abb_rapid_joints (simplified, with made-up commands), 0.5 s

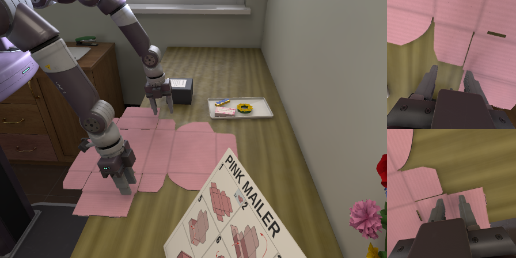R joints 2 50 30 76 0 13 4, 530 -206 825, 18 -1 -98, -9 -100 -1, 30. L joints 2 63 13 73 0 23 -90, 565 209 820, 13 1 -99, -99 -3 -13, 55. Torso joints 760. Base. Camera 748 -732 1383, -6 82 -57, 100 6 -1
T_ROB_R: MoveAbsJ [2.1,49.6,30.4,75.8,-0.4,13.3,3.6], v10, fine, tool0;
T_ROB_R: g_MoveTo 30.0;
T_ROB_L: MoveAbsJ [2.2,63.3,13.2,72.7,-0.4,23.3,-90.3], v10, fine, tool0;
T_ROB_L: g_MoveTo 54.6;
Set_torso [759.9];
Set_base [0.0,0.0,0.0];

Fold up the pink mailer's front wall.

T_ROB_R: MoveAbsJ [-8.7,35.3,44.0,94.7,-0.2,-9.1,16.8], v300, fine, tool0;
T_ROB_L: MoveAbsJ [-8.7,73.0,7.3,59.1,-0.3,34.4,-80.8], v300, fine, tool0;
Set_base [-0.2,0.0,0.0];
